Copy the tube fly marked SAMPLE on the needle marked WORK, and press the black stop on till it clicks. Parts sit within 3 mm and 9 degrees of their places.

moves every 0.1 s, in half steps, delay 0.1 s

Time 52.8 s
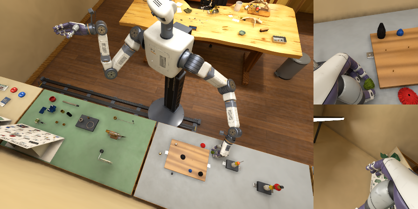C561 R358643447440489420420498560096t515488623i521606624m504606625r487607622l472604602e402730451 L594798312452588503507500600011t516473625i515438626m506456574r490460566l479461559e616733412

Lt500488496i501510496m500500497r500500497l501500497
Lt500487496i502510496
Lt500487497i502511497m500500497r500500497
Lt500491498i501508498m500500497r500500497l501500497
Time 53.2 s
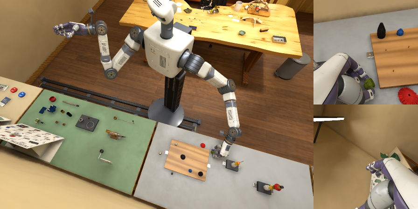C561 R359643447440490420420498560096t515488623i521606624m504606625r487607622l472604602e402730451 L594798311452588503507500600009t516471624i516439625m507456572r490460563l479461557e616733412

Lt499494499i500505499m500500497
Lm500500497r500499497l500499498
Lm500500497
hold
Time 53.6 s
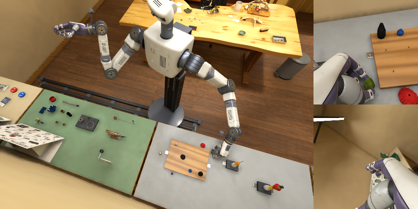C561 R359643447440490420420498560096t515488623i521606624m504606625r487607622l472604602e402730451 L594798311452588503507500600010t516472624i515438625m507456568r490460560l479461554e616733412

L500492500
L500474500499500496500
L503452497497500487500
L506436493497500479500e539442502
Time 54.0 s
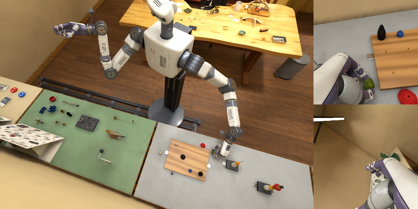C561 R359643447440490420420498560096t515488623i521606624m504606625r487607622l472604602e402730451 L594795311454589503507500600010t515472624i515438625m507456566r490459559l479460554e617732412

L506434491497502472500t502493498i501507498r499499500l500499500
L504446491496502466500e523462498
L504458491495502462500t502494499i501506499e510486501
L509462490494500459500e507490498
